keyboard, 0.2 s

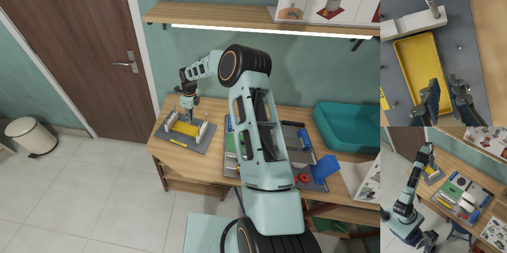R -4 662 608, 0 100 0, 40 0 92, 15. Base. Camera 737, 0 77 64, 100 0 0

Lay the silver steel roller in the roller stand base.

> d15 r44 s6 q1 z37
